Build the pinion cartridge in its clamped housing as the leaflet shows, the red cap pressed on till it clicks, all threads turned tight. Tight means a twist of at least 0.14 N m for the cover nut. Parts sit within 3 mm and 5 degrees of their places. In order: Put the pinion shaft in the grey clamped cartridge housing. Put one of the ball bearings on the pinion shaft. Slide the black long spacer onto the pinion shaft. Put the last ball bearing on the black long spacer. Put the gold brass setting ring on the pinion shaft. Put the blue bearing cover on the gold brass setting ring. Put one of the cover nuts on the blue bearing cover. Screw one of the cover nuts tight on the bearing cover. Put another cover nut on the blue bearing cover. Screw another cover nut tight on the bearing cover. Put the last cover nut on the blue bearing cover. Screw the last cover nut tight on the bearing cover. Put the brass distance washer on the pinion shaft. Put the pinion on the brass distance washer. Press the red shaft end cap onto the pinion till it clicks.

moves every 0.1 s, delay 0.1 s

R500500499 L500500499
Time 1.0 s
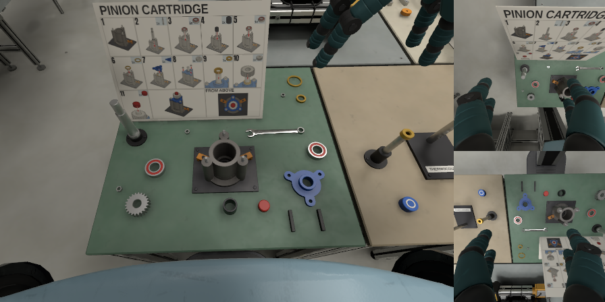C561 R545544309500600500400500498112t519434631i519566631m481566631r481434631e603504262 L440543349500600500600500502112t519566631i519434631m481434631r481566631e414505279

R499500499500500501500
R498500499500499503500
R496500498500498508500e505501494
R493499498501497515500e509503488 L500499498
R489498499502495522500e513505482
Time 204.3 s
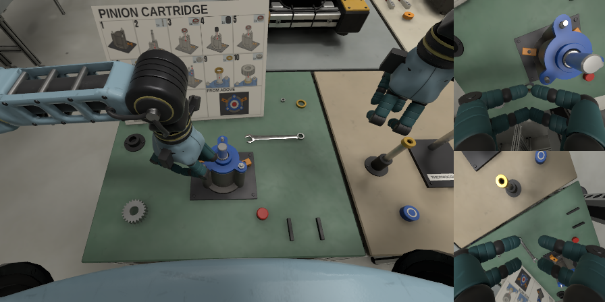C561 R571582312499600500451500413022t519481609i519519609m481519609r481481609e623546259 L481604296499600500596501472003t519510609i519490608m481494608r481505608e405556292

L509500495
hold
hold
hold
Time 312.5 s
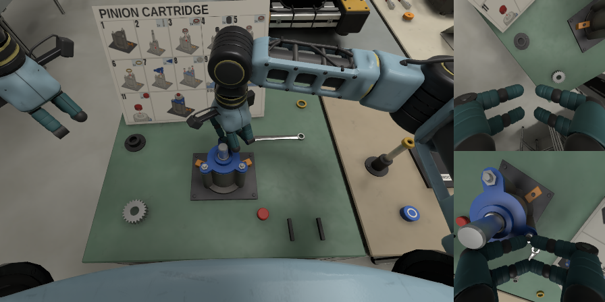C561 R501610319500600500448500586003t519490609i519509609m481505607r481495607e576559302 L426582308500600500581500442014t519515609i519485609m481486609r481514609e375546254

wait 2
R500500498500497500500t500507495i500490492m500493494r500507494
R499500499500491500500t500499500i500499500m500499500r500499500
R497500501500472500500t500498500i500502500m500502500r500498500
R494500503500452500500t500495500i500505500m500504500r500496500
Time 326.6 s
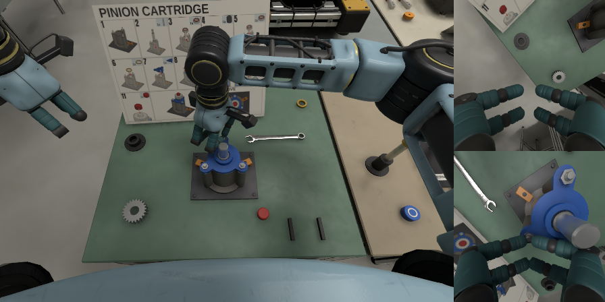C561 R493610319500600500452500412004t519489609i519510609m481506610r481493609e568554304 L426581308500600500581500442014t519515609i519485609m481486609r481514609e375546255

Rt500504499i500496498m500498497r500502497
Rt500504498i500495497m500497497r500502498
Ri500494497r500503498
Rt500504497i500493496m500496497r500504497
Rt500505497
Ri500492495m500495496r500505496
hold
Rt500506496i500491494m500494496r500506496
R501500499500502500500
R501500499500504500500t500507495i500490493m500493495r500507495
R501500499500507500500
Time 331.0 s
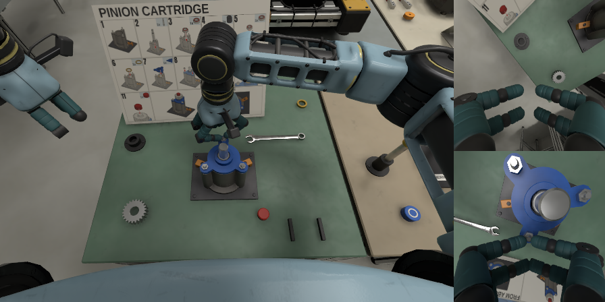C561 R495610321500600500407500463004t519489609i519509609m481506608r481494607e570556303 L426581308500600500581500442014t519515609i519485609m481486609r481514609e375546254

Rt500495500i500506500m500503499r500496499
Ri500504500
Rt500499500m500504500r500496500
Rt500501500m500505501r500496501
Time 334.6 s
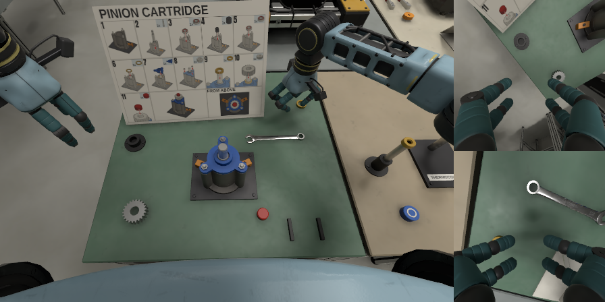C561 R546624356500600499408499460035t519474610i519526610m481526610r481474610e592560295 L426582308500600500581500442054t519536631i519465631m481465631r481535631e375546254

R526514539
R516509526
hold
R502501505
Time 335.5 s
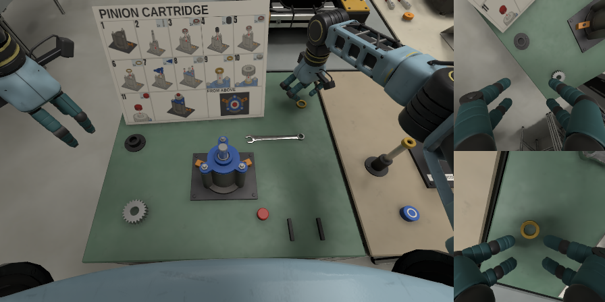C561 R558630372500600500408500460035t519474610i519526610m481526610r481474610e581562299 L426582308500600500581500442057t519537631i519464631m481463631r481537631e375546254

hold
hold
hold
R500499498
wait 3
R500507498
R499514497
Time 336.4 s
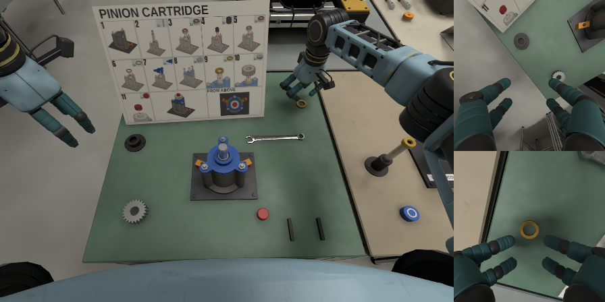C561 R557630372500600500408500460035t519474610i519526610m481526610r481474610e581562299 L426582308500600500581500442057t519537631i519464631m481463631r481537631e375546254

R499519497
R500519498
R500513499
R500507499
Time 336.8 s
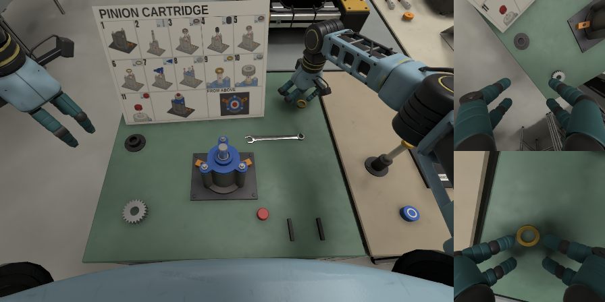C561 R557636371500600500408500460035t519474610i519526610m481526610r481474610e580565299 L426582308500600500581500442057t519537631i519464631m481463631r481537631e375546254

hold
hold
hold
Rt500504499i500496499m500495499r500505499
Rt500510499i500490499m500489499r500511499
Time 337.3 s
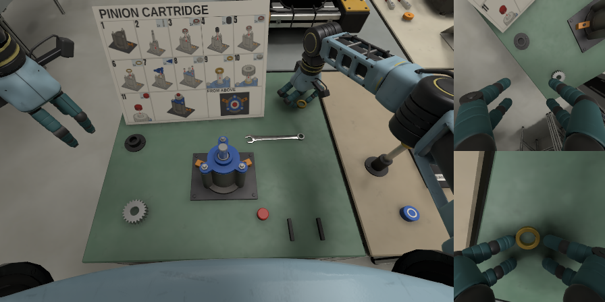C561 R557637371500600500408500460035t519474610i519526610m481526610r481474610e579565299 L426582308500600500581500442057t519537631i519464631m481463631r481537631e375546254

Rt500510499i500490499
Rt500503499i500497499m500494499r500506499
Ri500498498m500500499r500501499
Rt500503498i500494496m500498498r500502498
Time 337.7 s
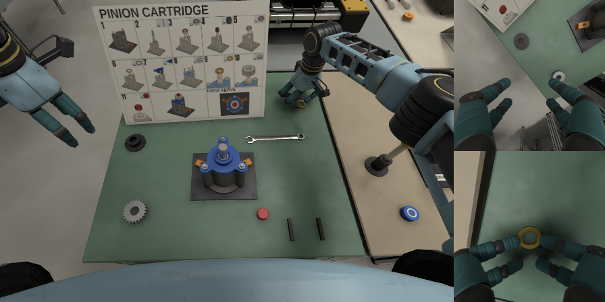C561 R557637372500600500408500460024t519480610i519521611m481516609r481484609e579565300 L426582308500600500581500442057t519537631i519464631m481463631r481537631e375546254

Rt500504498r500503498
hold
R501499498
R501495498
R501490499t500503499i500496499m500498499
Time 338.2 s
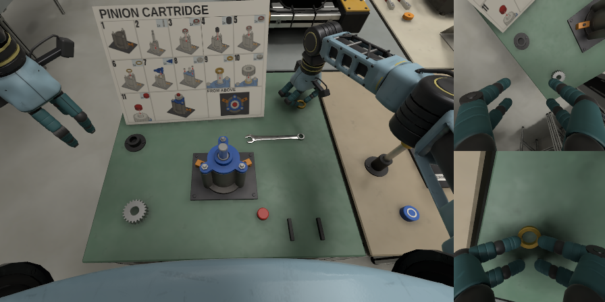C561 R557637371500600500408500460020t519482608i519518608m481515607r481486607e579565300 L426582308500600500581500442057t519537631i519464631m481463631r481537631e375546254

R501481499r500502499
R500473499t500504499i500495498m500497499
R500472498t500504498i500493497m500497499r500503498e505486503
R500476498t500505498i500492496m500497499r500503499
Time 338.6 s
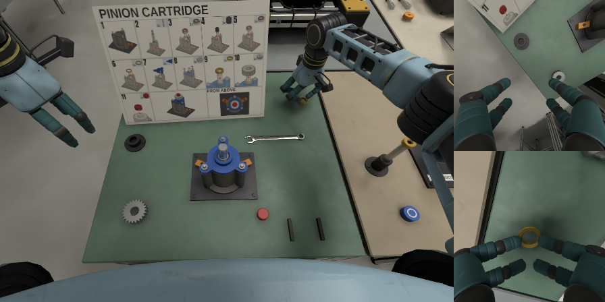C561 R557631371500600500408500460019t519483609i519518609m481512606r481488607e581563299 L426582308500600500581500442057t519537631i519464631m481463631r481537631e375546254

R501484499t500506497i500491495m500497498r500503498
hold
Ri500490495m500497499r500503499
hold
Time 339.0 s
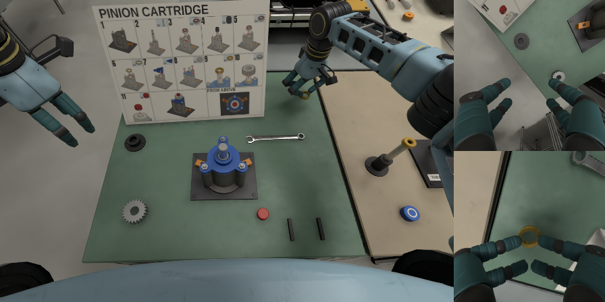C561 R557626371500600500408500460019t519483609i519518609m481509605r481491605e583560299 L426582308500600500581500442057t519537631i519464631m481463631r481537631e375546254

hold
R495494492
R487489485
R475481473m500501501r500499501
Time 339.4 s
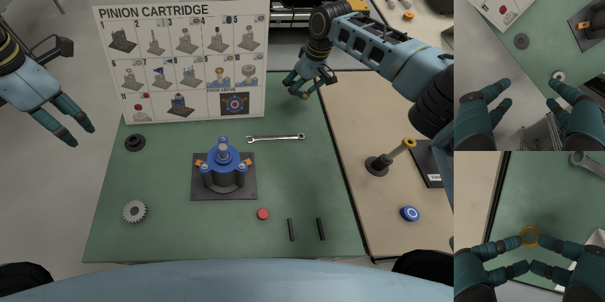C561 R557626371500600500408500460019t519483609i519518610m481508605r481492605e583560299 L426582308500600500581500442057t519537631i519464631m481463631r481537631e375546254

R464477462i500491494
R454473453
R449471447r500499500e511488496
R448470445m500501500e505488499
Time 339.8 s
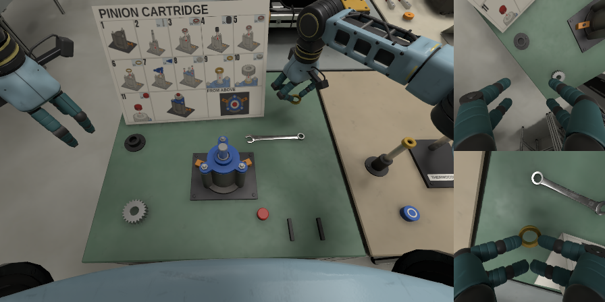C561 R546619361500600501408500460019t519483609i519518610m481508605r481492605e589558297 L426582308500600500581500442057t519537631i519464631m481463631r481537631e375546254

R448470445r500499500
R448470445t500505498
R447470445
R447470444i500490494
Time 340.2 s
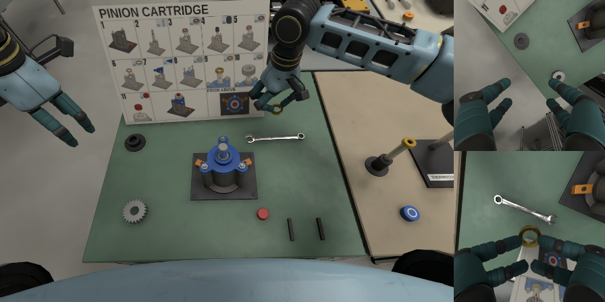C561 R527608341500600501408501460019t519483609i519518610m481509605r481491605e591554297 L426582308500600500581500442057t519537631i519464631m481463631r481537631e375546254

R447470444
R447470445i500491494
R448470446e465486514
R452474450
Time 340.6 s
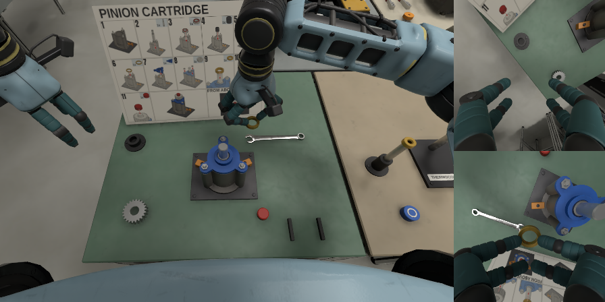C561 R510598324500600501408501460019t519483610i519518610m481509605r481491605e584551300 L426582308500600500581500442057t519537631i519464631m481463631r481537631e375546255

R459480456
R471493468i500492495
R483504480
R492508490
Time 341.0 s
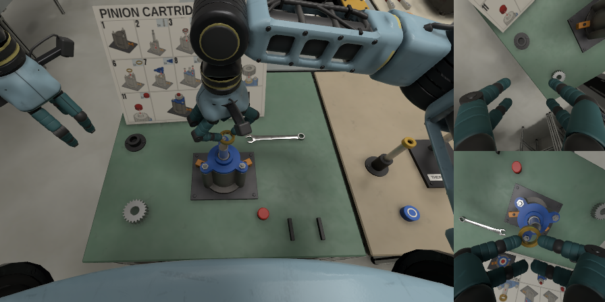C561 R497593311501600501408501460019t519483610i519518610m481509605r481491605e573547303 L426582308500600500581500442057t519537631i519464631m481463631r481537631e375546255

hold
hold
hold
hold
hold
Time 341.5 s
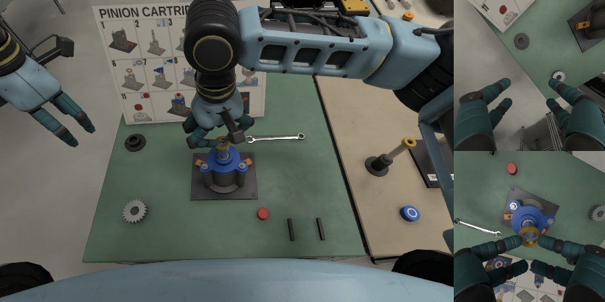C561 R495595309500600500408500460019t519483610i519518610m481509605r481491605e571549304 L426582308500600500581500442057t519537631i519464631m481463631r481537631e375546255

hold
hold
hold
R502500499
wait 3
R502505500
R503509501
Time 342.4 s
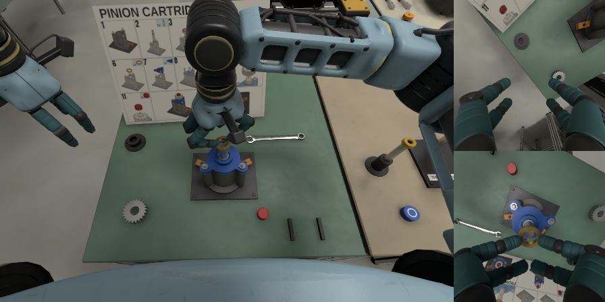C561 R496595309500600500408500460019t519483610i519518610m481509605r481491605e572549304 L426582308500600500581500442057t519537631i519464631m481463631r481537631e375546255

R503514501
R503515500
R502517499
R501518499
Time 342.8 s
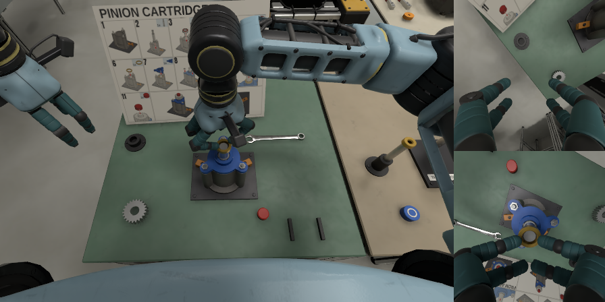C561 R496599309500600500408500460019t519483610i519518610m481509605r481491605e572551304 L426582308500600500581500442057t519537631i519464631m481463631r481537631e375546255

R501518499
R501516499
R501510499
hold
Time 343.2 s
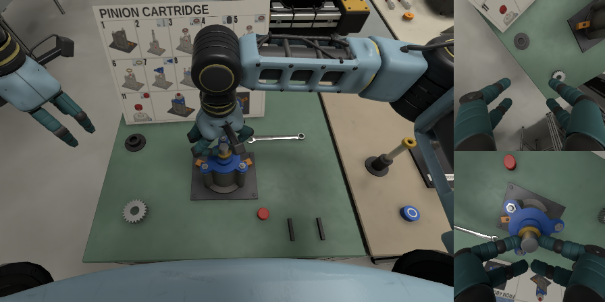C561 R496605310500600500408500460019t519483610i519518610m481509605r481491605e572553303 L426582308500600500581500442057t519537631i519464631m481463631r481537631e375546255

hold
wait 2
Rt500503498i500496498
Rt500501500i500501500
Rt500498500i500502500m500502500r500498500
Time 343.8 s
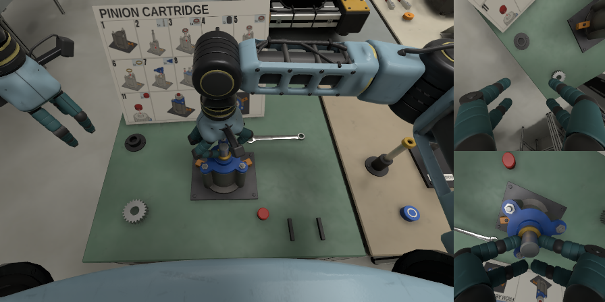C561 R496606309500600500408500460019t519483610i519518610m481509605r481491605e573554303 L426582308500600500581500442057t519537631i519464631m481463631r481537631e375546255

Rt500495500i500505500m500505500r500495500
Rt500491501i500508501m500512502r500488502
Rt500494500i500506500m500512503r500488503
R501500499i500503500m500510503r500490503
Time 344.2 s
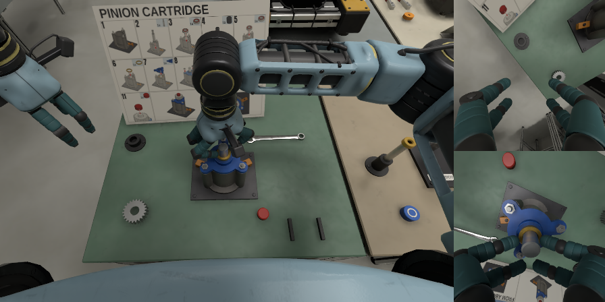C561 R496606309500600500408500460028t519478610i519522610m481514606r481486606e573554303 L426582308500600500581500442057t519537631i519464631m481463631r481537631e375546255

Ri500500499m500506502r500494502
hold
Rm500502501r500498501
hold
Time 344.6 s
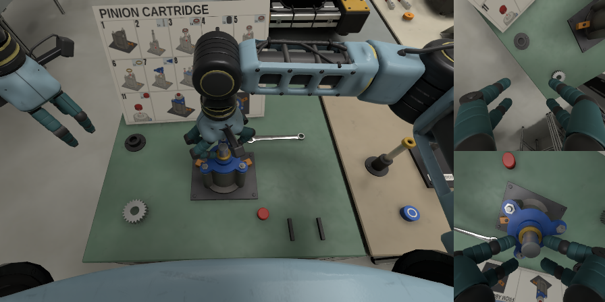C561 R496606309500600500408500460033t519475610i519525610m481523609r481477609e573554303 L426582308500600500581500442057t519537631i519464631m481463631r481537631e375546255

hold
R501489499
R501476499
R501459499
R501449499
R501451499e495476501
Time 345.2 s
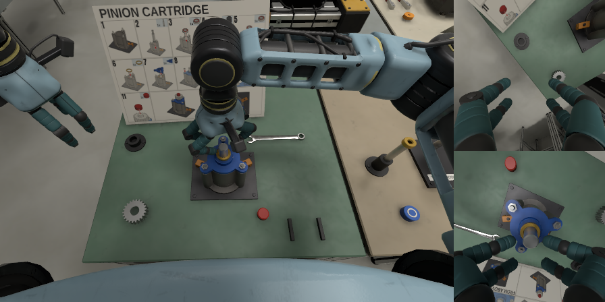C561 R496600309500600500408500460033t519475610i519525609m481524609r481476609e572552303 L426582308500600500581500442057t519537631i519464631m481463631r481537631e375546255

R501461499e497478500
R501476499e497486500
hold
hold
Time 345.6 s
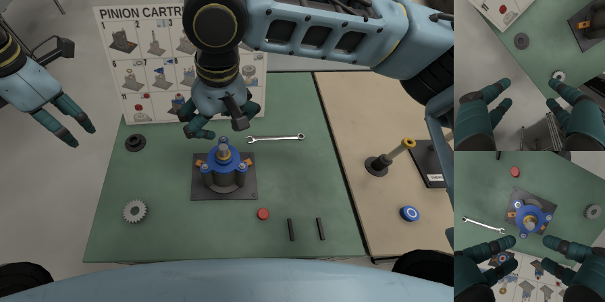C561 R496586310500600500408500460033t519475610i519525609m481524609r481476609e572545304 L426582308500600500581500442057t519537631i519464631m481463631r481537631e375546255

hold
hold
B496500500
B483500500
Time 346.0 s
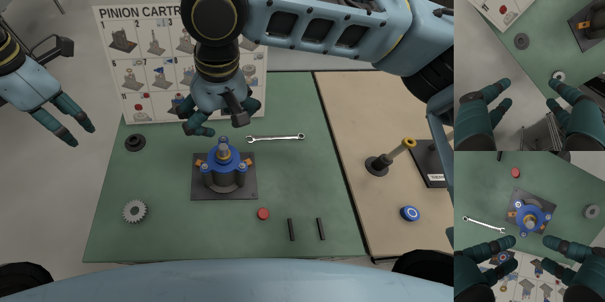C561 R496585309500600500408500460033t519475610i519525609m481524609r481476609e571544304 L426582308500600500581500442057t519537631i519464631m481463631r481537631e375546255

B469500500
B462500500
B467500500
B481500500
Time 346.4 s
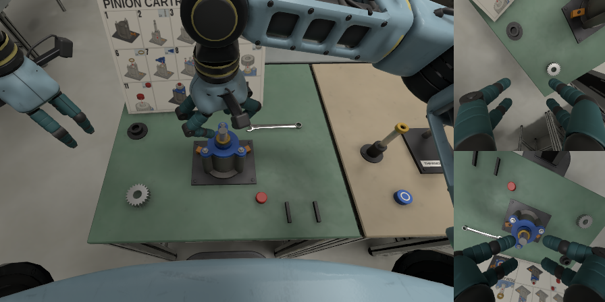C561 R496585309500600500408500460033t519475610i519525609m481524609r481476609e571544306 L426581308500600500581500442057t519537631i519464631m481463631r481537631e375546256

hold
hold
hold
hold
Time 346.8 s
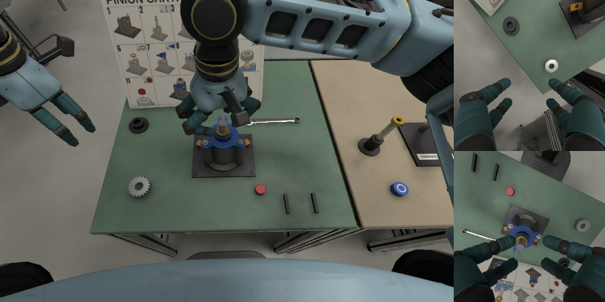C561 R496586310500600499408500460033t519475610i519525609m481524609r481476609e571544302 L426582308500600499581499442057t519537631i519464631m481463631r481537631e375546254

hold
hold
hold
hold
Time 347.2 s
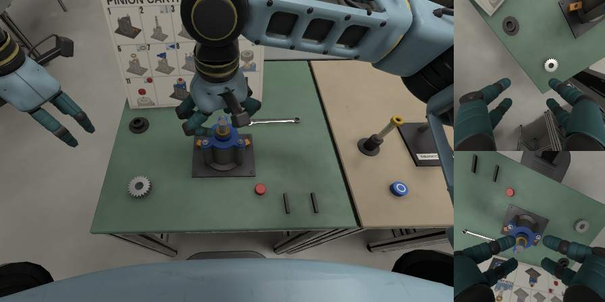C561 R496585310500600500408500460033t519475610i519525609m481524609r481476609e571544304 L426582308500600500581500442057t519537631i519464631m481463631r481537631e375546255

hold
hold
hold
hold
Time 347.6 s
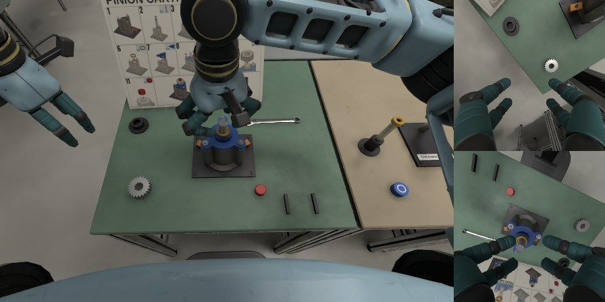C561 R496585309500600500408500460033t519475610i519525609m481524609r481476609e571544304 L426582308500600500581500442057t519537631i519464631m481463631r481537631e375546255

hold
Rt500497504i500503505m500504505r500496505
Rt500486515i500515516m500515516r500485516
Rt500472520i500530521m500530521r500470521
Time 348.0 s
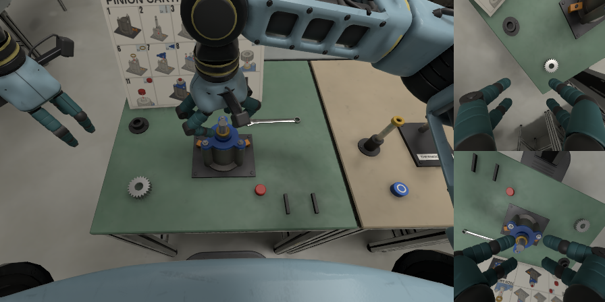C561 R496586310500600500408500460034t519475611i519525610m481525610r481475610e571544304 L426582308500600500581500442057t519537631i519464631m481463631r481537631e375546255

Rt500465516i500535517m500535517r500466517
Rt500475508i500529508m500529508r500471508
hold
Rt500495499
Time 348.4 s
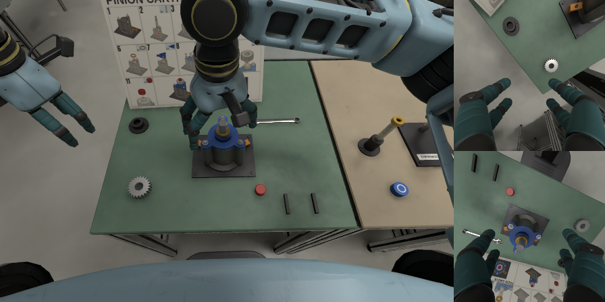C561 R496585309500600500408500460109t519437632i519562632m481562632r481438632e571544304 L426582308500600500581500442057t519537631i519464631m481463631r481537631e375546255

hold
Rt500501499i500497500m500497500r500503500
R505494499t500512500i500488500m500488500r500512500 L502496498
R512487499t500513500 L504494497
R530486500t500512500i500490499m500490499r500511499e526492493 L508502495
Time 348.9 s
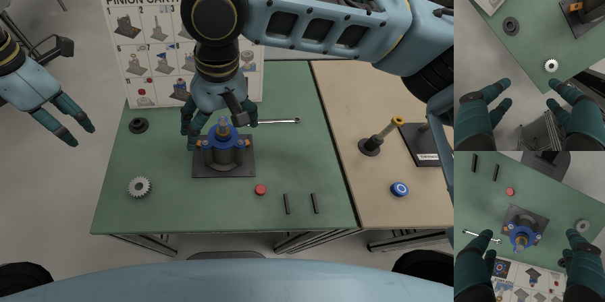C561 R496585309500600500408500460108t519438631i519563632m481562632r481438632e572544304 L426582308500600500581500442057t519537631i519464631m481463631r481537631e375546255

R549490500t500511499i500490499m500490499r500510499e547488485 L513516492
R567496501t500512500i500489500m500489500r500511500e561494477 L519535488
R577499501t500512500i500488500m500488500r500512500e569499468 L525550484
R582500501t500513500i500488500m500488500r500512500 L528560481500501500500
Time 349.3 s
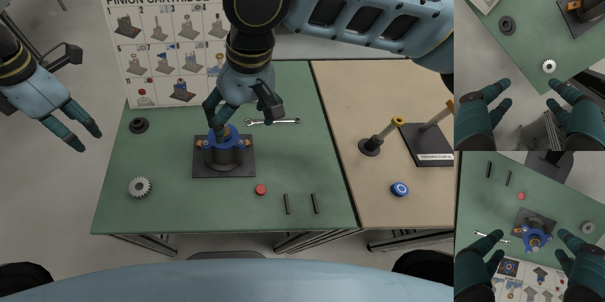C561 R506582310500600500408500460082t519453631i519551631m481551631r481450631e585541299 L429584307500600500581500442057t519537631i519464631m481463631r481537631e376547255

R584500501t500512500i500489500m500489500r500512500 L529564480
R584500500t500507500i500488500m500488500r500512500 L529563481
R585500500t500505500i500489500m500489500r500511500 L528561482
R583500500t500503500i500495500m500495500r500505500 L523550484
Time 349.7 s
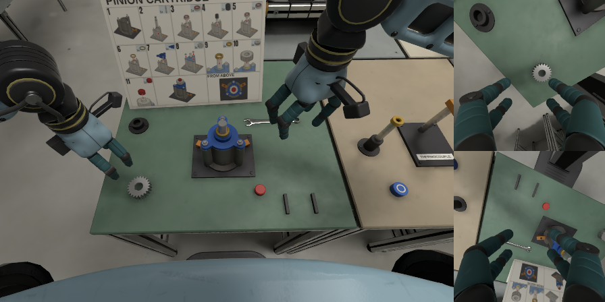C561 R536582311499600500408499460051t519469631i519536631m481536631r481465631e607544285 L438606301499600499581500441057t519537631i519464631m481463631r481537631e376552257

R581500500t500501500r500501500 L517538487
R568500500t500504499i500494499m500494499r500506499 L510523492
R552500499t500501500i500497500m500497500r500502500
R532500500t500504500i500494499m500494499r500506499 L502504498
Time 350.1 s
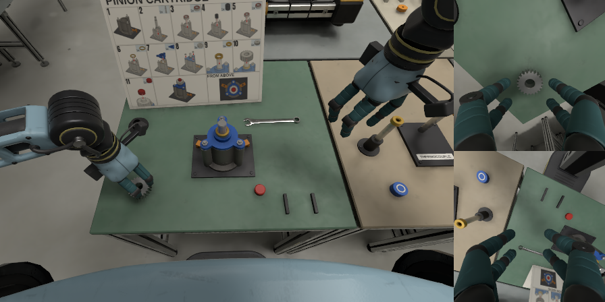C561 R561582311498600500408499460043t519471631i519530631m481530631r481470631e620546265 L444621297500600500581500441057t519537631i519464631m481463631r481537631e377558261

Rt500499500i500501500m500501500r500499500
Rt500499500i500501500m500501500r500499500
hold
hold
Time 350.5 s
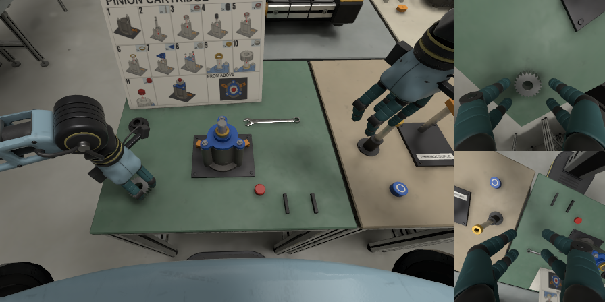C561 R570582311499600500408499460038t519473631i519527631m481527631r481473631e623546259 L445622296500600500581500441057t519537631i519464631m481463631r481537631e378558261

hold
hold
hold
R499499499 L498500500
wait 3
